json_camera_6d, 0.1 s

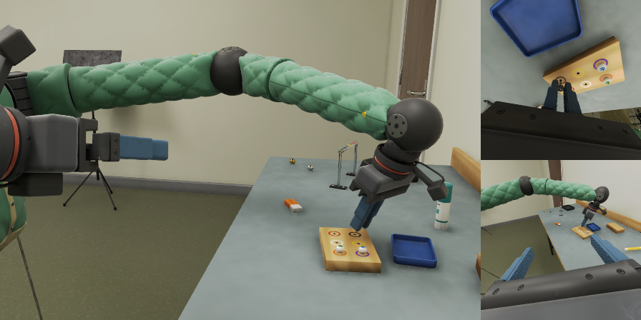R -137 -9 481, 51 3 86, 86 -1 -51, 110. L 223 114 811, -26 82 51, -78 13 -61, 12. Camera 359, 0 -97 -25
{"right": {"position": [-0.137, -0.009, 0.481], "rotation": [0.004, -0.999, 0.034, 0.862, -0.014, -0.507], "gripper": 0.110}, "left": {"position": [0.223, 0.114, 0.811], "rotation": [0.564, 0.560, -0.607, -0.784, 0.132, -0.607], "gripper": 0.012}}

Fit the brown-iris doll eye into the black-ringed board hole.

{"right": {"position": [-0.137, -0.009, 0.481], "rotation": [0.003, -0.999, 0.035, 0.862, -0.015, -0.507], "gripper": 0.110}, "left": {"position": [0.222, 0.117, 0.813], "rotation": [0.564, 0.560, -0.607, -0.784, 0.132, -0.607], "gripper": 0.009}}
